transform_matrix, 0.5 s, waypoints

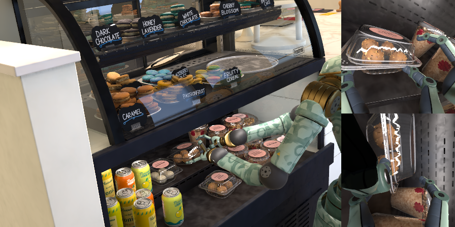R 578 195 641, 88 33 -34, 36 2 93, 58, tips 0 -32 97, 0 37 96. L 552 234 635, 91 -31 -29, -22 -93 31, 65, tips 0 11 94, 0 -65 86. Camera -503 1288 1342, 71 -62 -33, -68 -72 -10
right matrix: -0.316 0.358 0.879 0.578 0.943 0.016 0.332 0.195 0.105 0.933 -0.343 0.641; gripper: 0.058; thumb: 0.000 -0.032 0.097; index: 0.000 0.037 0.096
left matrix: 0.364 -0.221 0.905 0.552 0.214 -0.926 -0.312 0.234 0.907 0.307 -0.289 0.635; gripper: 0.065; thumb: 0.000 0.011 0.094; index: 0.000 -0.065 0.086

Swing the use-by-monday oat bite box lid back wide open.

right matrix: -0.323 0.363 0.874 0.571 0.935 -0.024 0.355 0.206 0.150 0.932 -0.331 0.642; gripper: 0.064; thumb: 0.000 -0.038 0.097; index: 0.000 0.031 0.098
left matrix: 0.308 -0.244 0.919 0.555 0.288 -0.897 -0.335 0.223 0.907 0.368 -0.206 0.640; gripper: 0.049; thumb: 0.000 0.012 0.095; index: 0.000 -0.006 0.094
